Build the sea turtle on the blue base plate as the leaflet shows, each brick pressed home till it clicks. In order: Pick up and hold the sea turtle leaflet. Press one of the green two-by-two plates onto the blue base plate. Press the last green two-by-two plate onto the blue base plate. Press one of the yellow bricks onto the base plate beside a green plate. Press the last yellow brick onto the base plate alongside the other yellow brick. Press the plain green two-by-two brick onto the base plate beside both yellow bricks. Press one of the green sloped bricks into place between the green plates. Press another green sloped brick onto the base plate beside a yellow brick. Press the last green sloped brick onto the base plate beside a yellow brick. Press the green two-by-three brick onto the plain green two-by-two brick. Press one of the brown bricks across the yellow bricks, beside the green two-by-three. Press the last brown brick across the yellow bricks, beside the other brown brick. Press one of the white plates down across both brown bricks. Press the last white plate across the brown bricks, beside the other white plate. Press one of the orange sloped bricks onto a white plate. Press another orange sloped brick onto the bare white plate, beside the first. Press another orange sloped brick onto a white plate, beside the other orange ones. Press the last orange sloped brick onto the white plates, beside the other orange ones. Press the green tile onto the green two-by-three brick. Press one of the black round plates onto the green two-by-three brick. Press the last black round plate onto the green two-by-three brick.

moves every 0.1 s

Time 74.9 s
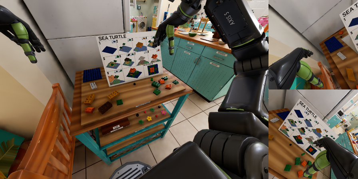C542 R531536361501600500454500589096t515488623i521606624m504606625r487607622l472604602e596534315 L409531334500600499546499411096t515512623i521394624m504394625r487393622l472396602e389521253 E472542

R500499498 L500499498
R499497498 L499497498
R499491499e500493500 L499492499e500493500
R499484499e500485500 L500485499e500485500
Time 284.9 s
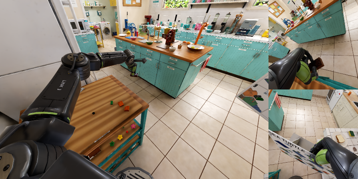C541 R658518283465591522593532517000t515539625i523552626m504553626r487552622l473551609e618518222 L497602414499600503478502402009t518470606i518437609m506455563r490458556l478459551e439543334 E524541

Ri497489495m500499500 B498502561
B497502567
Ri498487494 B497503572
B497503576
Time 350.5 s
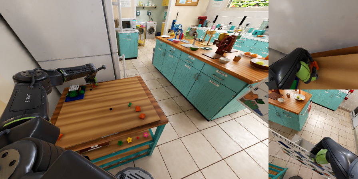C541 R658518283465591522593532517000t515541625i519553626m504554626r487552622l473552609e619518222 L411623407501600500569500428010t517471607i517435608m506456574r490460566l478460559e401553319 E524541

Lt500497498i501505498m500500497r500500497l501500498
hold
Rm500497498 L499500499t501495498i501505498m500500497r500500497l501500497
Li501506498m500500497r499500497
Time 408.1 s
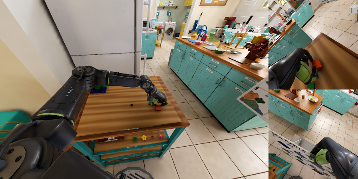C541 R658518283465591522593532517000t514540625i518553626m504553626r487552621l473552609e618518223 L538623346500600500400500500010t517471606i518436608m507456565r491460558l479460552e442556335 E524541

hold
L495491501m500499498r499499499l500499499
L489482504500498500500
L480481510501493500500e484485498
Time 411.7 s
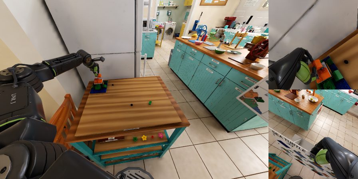C541 R658518283465591522593532517000t515541624i520554626m504554626r487552621l474550609e619518223 L422601411497600501510501401011t518471606i518436608m507455562r490457556l478459551e397547315 E524541

hold
hold
L501499498
hold
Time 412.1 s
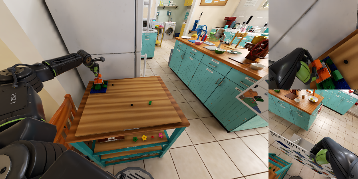C541 R658518283465591522593532517000t515540624i521553626m504554626r487552622l473551609e619518223 L422601411497600501510501401011t518471606i518436608m507455562r490457556l478459551e396547315 E524541

hold
hold
L499499500500502495500
L498500501501504491500
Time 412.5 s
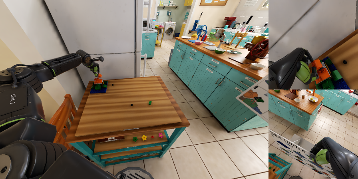C541 R658518283465591522593532517000t515540624i521553626m504554626r487552621l473551609e618518223 L422601411500600501509501400011t518471606i518436608m507455562r490457556l478459551e396548315 E524541

L498502501501503493500
L499503500
L500503499500500499500
L500502499
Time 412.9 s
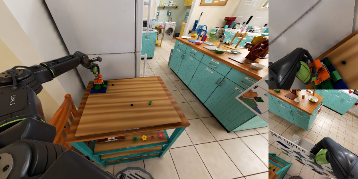C541 R658518283465591522593532517000t515540624i521553626m504554626r487552621l473551609e619518223 L422603412507600501507501400011t518471606i518436608m507455562r490457556l478459551e395549314 E524541

L500501499
hold
hold
hold
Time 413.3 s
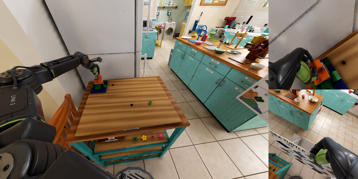C541 R658518283465591522593532517000t515540624i521553626m504554626r487552621l473551609e619518223 L422603412507600501507501400011t518471606i518436608m507455562r490457556l478459551e395549314 E524541

L500500499501499501500
L501501499501499502500
L501507499
L500512499
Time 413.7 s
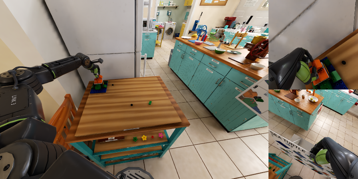C541 R658518283465591522593532517000t515540624i521553626m504554626r487552622l473551609e618518223 L423605412505600502508502400011t518471606i518436608m507455562r490457556l478459551e395550314 E524541

L499511499
L499506499
L499503498
L499502497
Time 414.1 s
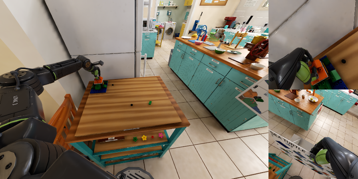C541 R658518283465591522593532517000t515540624i521553626m504554626r487552622l473551609e619518223 L422609412505600502508502400011t518471606i518436608m507455562r490457556l478459551e396551314 E524541

hold
L499500499
L499501499
L500501499
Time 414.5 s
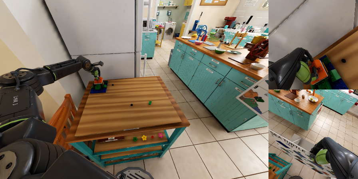C541 R658518283465591522593532517000t515540624i521553626m504554626r487552622l473551609e619518223 L422609412505600502508502400011t517471606i518436608m507455562r490457556l478459551e395551314 E524541

hold
hold
Lt500498499i500503499
L500498499t501500500i500501500
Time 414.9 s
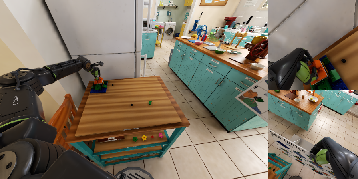C541 R658518283465591522593532517000t515540624i521553626m504554626r487552621l473551609e619518223 L422609412505600502508502400011t517471606i517435608m507455562r490457556l478459551e395551314 E524541

L500495499t500502500i500498500
L500493499t500504501i500497500
L499494499t500503500i500496500m500500501
Lt500501500i500498500m500501505r500502503l500501504
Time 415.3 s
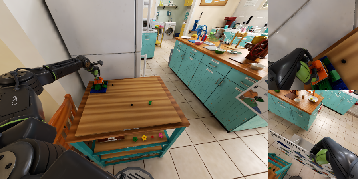C541 R658518283465591522593532517000t515540624i521553626m504554626r487552622l473551609e619518223 L422608412505600502508502400015t517474607i518433608m507455562r490457556l478459551e395551314 E524541

Lm500501506r500502506l500501503
Lm500500506r500502506l500502506
Rr501497499 L500499499t500495500i500505500m500500508r500501507l501501506
L502498499499500503500e505494504
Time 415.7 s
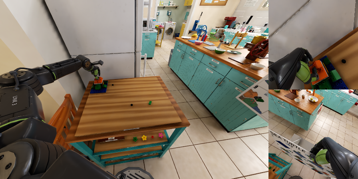C541 R658518283465591522593532517000t515540624i521553626m504554626r487552622l473551609e619518223 L422608412505600502508502400013t517473607i518433608m507456571r490460563l478461558e395551314 E524541

L504498498498500505500i500505500
L504497499498500504500t500498500i501505500
Li501505500
Lt500498500i501505500
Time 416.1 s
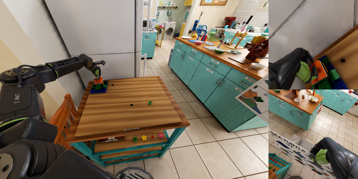C541 R658518283465591522593532517000t515540625i521553626m504554626r487552622l473551609e618518223 L423607411500600499508499400005t518469607i518441608m507456574r490460566l479461560e397549316 E524541

Lt500497500i500505500
Lt500496500i500505500
Lt500496500i500505500
Li501505499
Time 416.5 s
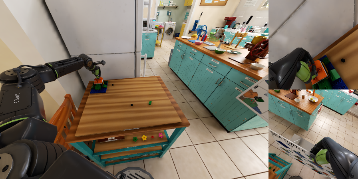C541 R658518283465591522593532517000t515540625i521553626m504554626r487552622l473551609e619518223 L423607411500600500508500400000t518465607i519446608m507456574r490460566l479461560e397549316 E524541

Lt500497499
Lt500497500
L499502499t500496500
L499505499t500496500
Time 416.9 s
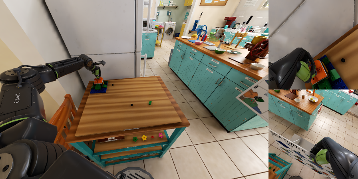C541 R658518283465591522593532517000t515540625i521553626m504554626r487552622l473551609e619518223 L423608411500600500508500400000t517461607i519449608m507456574r490460566l479461560e397549316 E524541

L500506499t500500499
L500506499t500498498i500503499m500500498r500500498l500500499
L500508499t501497498i501504498m500500497r500500497l500500497
L499510499t501494497i501506497m500500497r500500497
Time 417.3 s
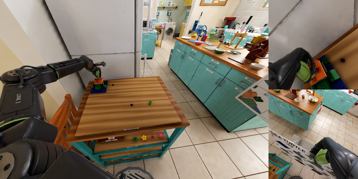C541 R658518283465591522593532517000t515540625i521553626m504554626r487552622l473551609e618518223 L423610412500600500508500400000t517461605i520450607m507456573r490460564l479461559e397550317 E524541

L499512499t501492497i501507496m500500497r500500497l501500497
L498513499m500500497r500500497
L498515498m500500497r500500497l501499498
L497517499t502493498i499505498m500500497r500500497l500500498
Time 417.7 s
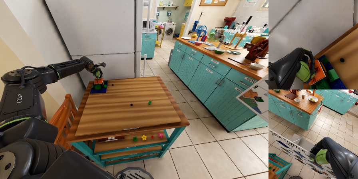C541 R659518283465591522593532517000t515540625i521553626m504554626r487552622l473551609e618518224 L424611413500600501508501400000t516460604i522451605m507456569r490460561l479460555e397550318 E524541

L497519499m500500497r500500497l500500498
L497520499m500500497r500499497l500500498
L496520499m500500497l500499498
Lm500500497l500499498
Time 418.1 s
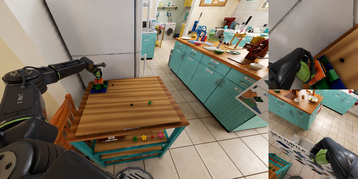C541 R658518283465591522593532517000t515540625i521553626m504554626r487552622l473551609e618518225 L424611413501600501508501400000t516460603i521451605m507456564r490459557l479459552e397551318 E524541

Lm500499498r499499499
Lt503494499r499499499l500499499
L496519499r500499499
L496509499i500505499r500498499
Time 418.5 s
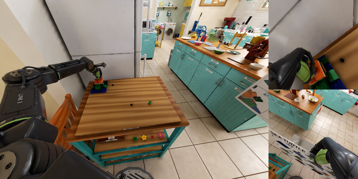C541 R658518283465591522593532517000t515540625i521553626m504554626r487552622l473551609e618518225 L424611413500600501508501400000t516460603i521451605m507455563r490458556l478458551e397551318 E524541

L496498499i500504499
L497484499t502497499i500502499m500500499r500499499l500499499
L498473499t501501500i499499501l500500499
Rt503519492m500498499 L500477498m500501502r500500502l501501501
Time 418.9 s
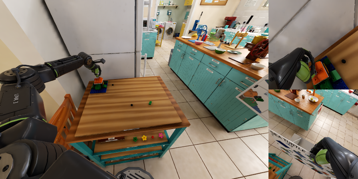C541 R658518283465591522593531517000t515540625i521553626m504554626r487552622l473551609e619517223 L423604411500600499508499400000t517461605i521449607m507455562r490457555l478458550e397549315 E524541

L500490497m500501504r500501503l501501503
Lm500501504r500501504l501501503
Lt500498499i500501499m500500503l500501503
Lt501494497i501504497m500500501l500500501
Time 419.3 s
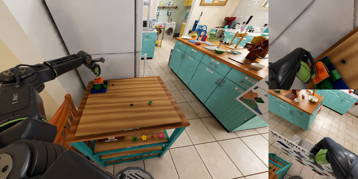C541 R658518283465591522593532517000t516540624i521553626m504554626r487552621l473551609e618518223 L423603412500600500508500400000t517461605i521449607m507456567r490458560l478460554e397548316 E524541

Lt501493497i501506497m500500499r500500499l500500499
L499499499t500498500i499501500m500500497r500499497l500499498
L499499499t500501500i497499500m500499498
Li497499500m499500500r499500500l501500500
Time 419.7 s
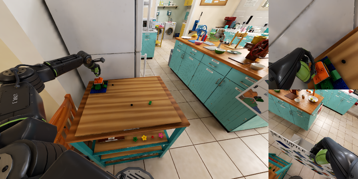C541 R658518283465591522593532517000t516540624i521553626m504554626r487552622l473551609e619518223 L423603412500600500508500400000t517461605i520449607m507456565r490457557l478459552e397548316 E524541

Lm500500502r500501502l501501501
Lm500501502l501501502
Lt501496499i501503498m500500502r500501502
L505500496t501498500i501501499m500500502
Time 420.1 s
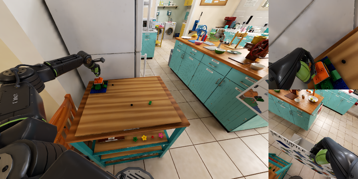C541 R658518283465591522593532517000t516540624i521553626m504554626r487552622l473551609e619518223 L424603411500600500508500400000t517460605i520449607m506456567r490459560l479460554e397548316 E524541

L514501491500501500500t500506501i499492501m500500504r500500502l500500502
L526502485500504500500t499515501i498482501m500500506r500500504l500500503
L538503479501506500500t499517501i497480501m500500506l500500503e498498498
L545504475501507500500i497487500e501496501
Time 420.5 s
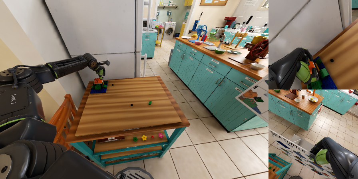C541 R658518283465591522593531517000t516540624i521553626m504554626r487552622l473551609e619518223 L434605406499600500503500400013t516473606i519433608m506456573r490459563l479460557e396548315 E524541

L547504475500507500500r500500502l500500502
L546504475499507499500
L546505474499507499500
L546505475500507500500r500501501l500501501
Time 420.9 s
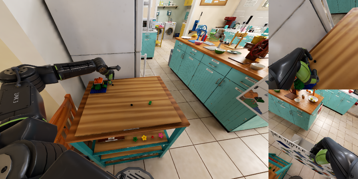C541 R658518283465591522593532517000t516540624i521553626m504554626r487552622l473551609e618518223 L457607394500600500491500400021t516478606i517428608m506456575r490459565l478460559e398548316 E524541

L546504475500507500500e513496510
L545504475500507500500e515495511
L545504475500507500500e517497512
L546505475500507500500l501500500e521498514
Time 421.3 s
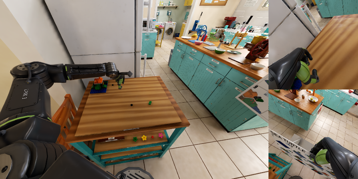C541 R658518283465591522593532517000t516540624i521553626m504554626r487552622l473551609e618518223 L477610383499600500481500402021t516478606i517428608m506456575r490460566l478461560e404546321 E524541

L546505475500506499500e525497515
L546505475500506499500
L545505475500507500500
L545504475500507500500
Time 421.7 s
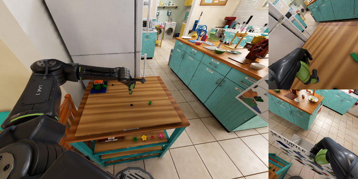C541 R658518283465591522593532517000t516540624i521553626m504554626r487552622l473551609e618518223 L497612373500600501471500404021t516478606i517428608m506456575r490460566l479461560e415546327 E524541

L545504475500507500500
L545505475500507500500e535498512
Ri498485493 L545505475500507499500
L541505477500507499500
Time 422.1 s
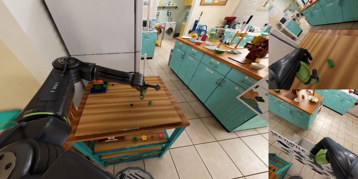C541 R658518283465591522593532517000t515540624i520553626m504554626r487552622l473551609e618517223 L517614362500600501461500408021t516478606i517428608m506456575r490460566l479461560e430546332 E524541

L534505481500505500500
L524506487500503500500
L512508493500502499500
L503507496
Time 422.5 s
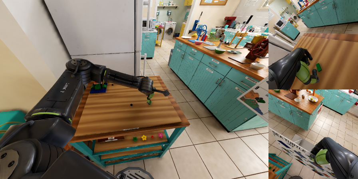C541 R658518283465591522593532517000t514540624i518553625m504553625r488551621l473551609e618517223 L526617357500600500457500410021t516478606i517428608m506456575r490460566l479461560e440548334 E524541

L499503499
hold
hold
hold
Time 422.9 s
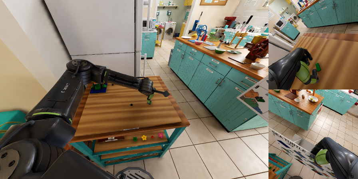C541 R658518283465591522593532517000t514540624i518553625m504553625r488551621l473551609e618517223 L526618357500600501457501410021t516478606i517428608m506456575r490460566l479461560e440549334 E524541

L498508499e504500500
Re500500500 L498516498499499500500e505506501
L498518499
L499514500
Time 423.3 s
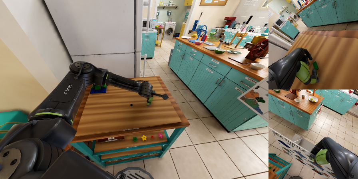C541 R658518283465591522593532517000t514540624i518553625m504553625r488551621l473551609e618518223 L526625357500600500458500409021t516478606i517428608m506456575r490460566l479461560e441551335 E524541

L498512499
L499505499
L499502499
hold
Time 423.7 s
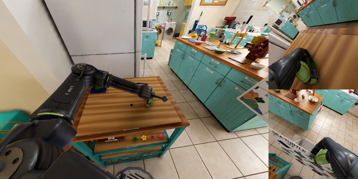C541 R658518283465591522593532517000t514540624i518553625m504553625r488551621l473551609e618518223 L526628357500600500458500409021t516478606i517428608m506456575r490460566l479461560e441554335 E524541

hold
hold
hold
hold
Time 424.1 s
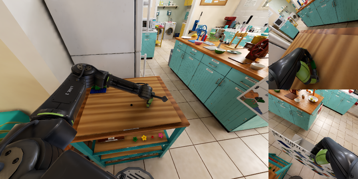C541 R658518283465591522593532517000t514540624i518553625m504553625r488551621l473551609e618518223 L526628357500600500458500409021t516478606i517428608m506456575r490460566l479461560e442554335 E524541

L498498500
hold
hold
hold
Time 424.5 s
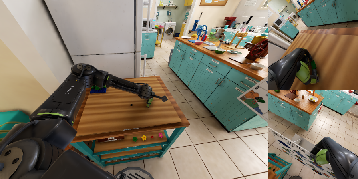C541 R658518283465591522593532517000t514540624i518553625m504553625r488551621l473551609e618518223 L526628357500600500458500409021t516478606i517428608m506456575r490460566l479461560e441554335 E524541

Lt501495500i501505500
hold
Li501505500
Li500505500
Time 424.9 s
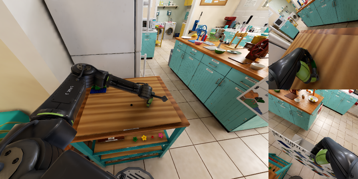C541 R658518283465591522593532517000t514540624i518553625m504553625r488551621l473551609e618518223 L526628357500600500458500409015t517475606i518432608m506456575r490460566l479461560e441554335 E524541

Lt500501499i500502499m500500499
Lt500499499i500504498m500500497r500500498l500500498
Lt500497499r500500497
Lt500495499i501505499m500500497r500500497l501500497
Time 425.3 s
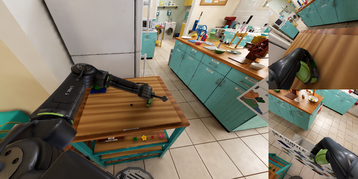C541 R658518283465591522593532517000t514540624i518553625m504553625r488551621l473551609e618518223 L526628357500600500458500409015t517475606i517433608m506456572r490460564l479461558e441554335 E524541

Lm500500497r500500497
Lm500500497r500500497l501500497
Li501505498m500500497r500500497
L496495500
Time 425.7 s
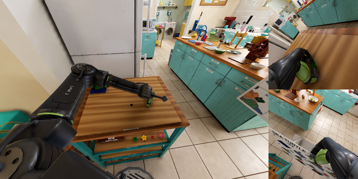C541 R658518283465591522593532517000t514540624i518553625m504553625r488551621l473551609e618518223 L526627357500600500458500409015t517475607i518433608m506456568r490460561l479461555e441553335 E524541

L492486501m500500497r500500497l500500498
L486482503500497500500
L481485505500490500500m500500497r500499498l500499498
L477490506500485500500e492492498
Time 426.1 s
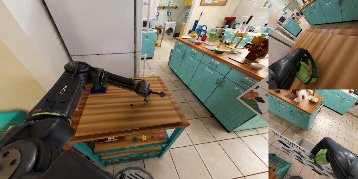C541 R658518283465591522593532517000t514540624i518553625m504553625r488551621l473551609e618518223 L521622358500600500464500407015t517475607i518433608m507456565r491460558l479460553e437551334 E524541

L474492507500483500500
L472493508500482501500m500499498r499499499l500499499
L470492509500482501500
Rt505520492r500499499 L468493509500481500500
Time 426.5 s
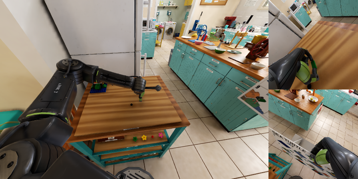C541 R658517283465591522593532517000t514540624i518553625m504553625r487551621l473551609e617517223 L508618362499600500493500400016t517475607i518433608m507455563r490459557l479459551e432548333 E524541

L468493508500481500500r500499499l500499499
L468493508500482501500e488496497
L468493509500482501500e490494497
L468494510500482501500
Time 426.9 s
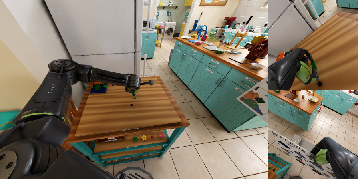C541 R658518283465591522593532517000t515540624i518553625m504553625r487552621l473551609e618518223 L494616366499600500521500402016t517475607i518433608m507455562r490458556l478458551e426547332 E524541

L467494509500482501500
L467493509500482500500
L468493509500482500500
L468493509500482500500
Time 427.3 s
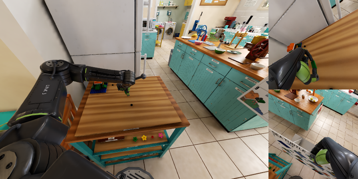C541 R658518283465591522593532517000t515540624i518553625m504553625r487552621l473551609e618518223 L481613371499600499546500411016t517475607i518433608m507455562r490458556l478458551e420547330 E524541

L468493509500482501500
L468493509500481501500e491496496
L468493509500481500500e492496496
L468493509500482500500e492498496
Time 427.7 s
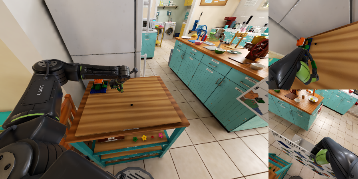C541 R658518283465591522593532517000t515540624i518553625m504553625r487552621l473551609e618518223 L467611375499600499569500428016t517475607i518433608m507455562r490458556l478458551e416546328 E524541

L468493509500482501500e492498496
L468493509500482501500
L468493509500482500500
L468494509500482500500
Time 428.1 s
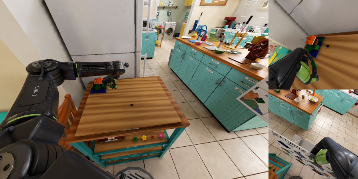C541 R658518283465591522593532517000t515540624i518553625m504553625r487552621l473551609e618518223 L454608379499600499586500449016t517475607i518433608m507455562r490458556l478458551e412546326 E524541

L468493509500482500500
L468493508499482500500
L467493509500482501500
L468494509500482501500
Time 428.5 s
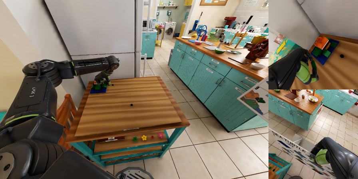C541 R658518283465591522593532517000t515540624i518553625m504553625r487552621l473551609e618518223 L442605383499600498596500471016t517475607i518433608m507455562r490458556l478458551e410547325 E524541

L470494508500482500500e502497501
L472494507500482500500
L475494507500482500500
L477496506500484500500
